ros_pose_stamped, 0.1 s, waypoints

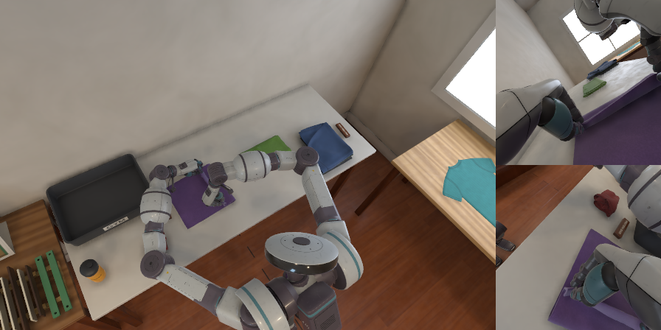R 672 25 53, -2 -46 -89, 3 89 -46, 0, tips 22 43 154, 32 63 155, 6 64 154. L 888 22 50, 2 -52 -86, -3 86 -52, 0, tips 17 -45 154, 26 -63 155, 6 -63 155. Base. Camera 50 409 1546, 41 -36 -84, -56 -83 8
right_pose: {position: {x: 0.6720, y: 0.0246, z: 0.0526}, orientation: {x: -0.017, y: -0.972, z: 0.235, w: 0.007}}
right_gripper: {position: 0.0005}
right_thumb: {thumb_x: 0.0220, thumb_y: 0.0427, thumb_z: 0.1543}
right_index: {index_x: 0.0320, index_y: 0.0629, index_z: 0.1551}
right_middle: {middle_x: 0.0064, middle_y: 0.0643, middle_z: 0.1544}
left_pose: {position: {x: 0.8877, y: 0.0218, z: 0.0497}, orientation: {x: -0.015, y: 0.963, z: -0.269, w: 0.006}}
left_gripper: {position: 0.0000}
left_thumb: {thumb_x: 0.0171, thumb_y: -0.0451, thumb_z: 0.1535}
left_index: {index_x: 0.0260, index_y: -0.0632, index_z: 0.1548}
left_middle: {middle_x: 0.0061, middle_y: -0.0626, middle_z: 0.1552}
base: {forward: 0.0000, left: 0.0000, turn_left: 0.000}

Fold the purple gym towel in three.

right_pose: {position: {x: 0.6720, y: 0.0329, z: 0.0419}, orientation: {x: -0.018, y: -0.967, z: 0.256, w: 0.004}}
right_gripper: {position: 0.0000}
right_thumb: {thumb_x: 0.0242, thumb_y: 0.0732, thumb_z: 0.1431}
right_index: {index_x: 0.0283, index_y: 0.0429, index_z: 0.1470}
right_middle: {middle_x: 0.0068, middle_y: 0.0564, middle_z: 0.1505}
left_pose: {position: {x: 0.8888, y: 0.0290, z: 0.0383}, orientation: {x: -0.015, y: 0.954, z: -0.298, w: 0.004}}
left_gripper: {position: 0.0004}
left_thumb: {thumb_x: 0.0242, thumb_y: -0.0740, thumb_z: 0.1430}
left_index: {index_x: 0.0289, index_y: -0.0436, index_z: 0.1468}
left_middle: {middle_x: 0.0064, middle_y: -0.0523, middle_z: 0.1503}
base: {forward: -0.0003, left: -0.0004, turn_left: 0.001}
